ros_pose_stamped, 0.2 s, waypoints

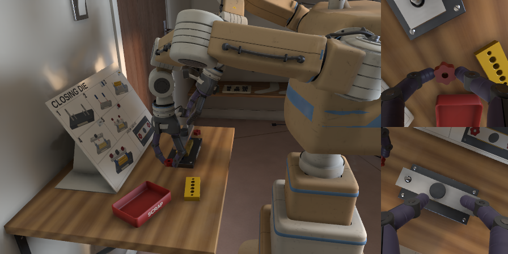R 417 -26 908, 47 17 -87, 35 -94 0, 40, tips 0 -28 146, 0 28 146. L 444 134 838, -1 0 -100, -92 39 1, 25, tips 0 22 146, 0 -20 146. Base. Camera 211 863 1301, 20 -88 -43, -98 -20 -4
right_pose: {position: {x: 0.4168, y: -0.0260, z: 0.9076}, orientation: {x: -0.951, y: -0.172, z: -0.253, w: 0.044}}
right_gripper: {position: 0.0402}
right_thumb: {thumb_x: 0.0000, thumb_y: -0.0284, thumb_z: 0.1461}
right_index: {index_x: 0.0000, index_y: 0.0285, index_z: 0.1464}
left_pose: {position: {x: 0.4444, y: 0.1344, z: 0.8381}, orientation: {x: 0.553, y: -0.833, z: 0.000, w: 0.004}}
left_gripper: {position: 0.0247}
left_thumb: {thumb_x: 0.0000, thumb_y: 0.0217, thumb_z: 0.1458}
left_index: {index_x: 0.0000, index_y: -0.0196, index_z: 0.1465}
base: {forward: 0.0000, left: 0.0000, turn_left: 0.000}

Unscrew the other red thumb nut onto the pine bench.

right_pose: {position: {x: 0.4167, y: -0.0139, z: 0.9069}, orientation: {x: -0.950, y: -0.172, z: -0.255, w: 0.048}}
right_gripper: {position: 0.0405}
right_thumb: {thumb_x: 0.0000, thumb_y: -0.0282, thumb_z: 0.1461}
right_index: {index_x: 0.0000, index_y: 0.0291, index_z: 0.1464}
left_pose: {position: {x: 0.4449, y: 0.1369, z: 0.7978}, orientation: {x: 0.551, y: -0.834, z: 0.001, w: 0.003}}
left_gripper: {position: 0.0108}
left_thumb: {thumb_x: 0.0000, thumb_y: 0.0165, thumb_z: 0.1440}
left_index: {index_x: 0.0000, index_y: -0.0094, index_z: 0.1433}
base: {forward: 0.0006, left: 0.0005, turn_left: 0.000}
